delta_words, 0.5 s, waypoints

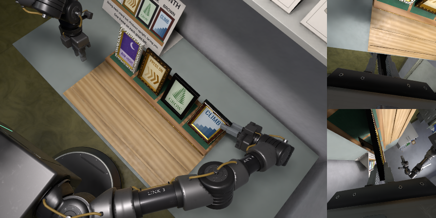R 304 898 255, -74 39 55, -67 -32 -67, 15. L -254 860 510, 0 98 -20, 70 -14 -70, 26. Base. Camera 1108, 7 94 33, 100 -8 0

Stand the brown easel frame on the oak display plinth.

R left 1 down 7 away 1 tipaway 0 close 15 L up 1 B500500500
